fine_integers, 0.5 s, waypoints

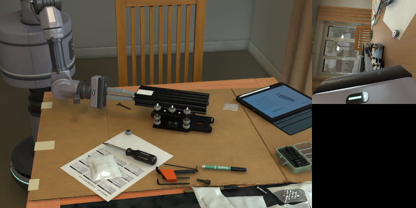R 383 -576 102, 92 -38 0, -11 -27 -96, 9. Camera 269 -1878 830, 14 85 -50, 99 -15 1
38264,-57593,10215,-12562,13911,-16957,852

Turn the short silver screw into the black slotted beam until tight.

38255,-57637,10182,-5092,16110,-10904,584
